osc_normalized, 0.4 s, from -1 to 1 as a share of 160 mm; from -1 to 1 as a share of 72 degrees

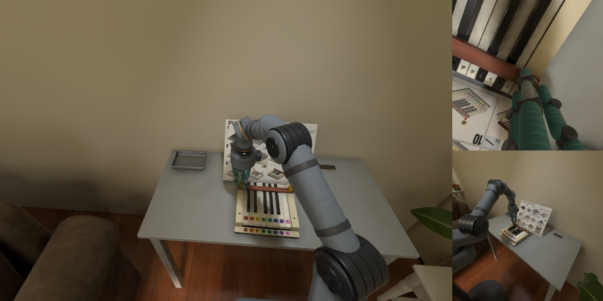R 615 157 78, 0 0 -100, -95 31 -1, 26. Base. Camera 24 176 799, 74 6 -67, 8 -100 0

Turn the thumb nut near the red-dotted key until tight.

[0.000, -0.001, 0.013, 0.000, 0.000, 0.000, 0.46, 0.000, 0.000, 0.000]
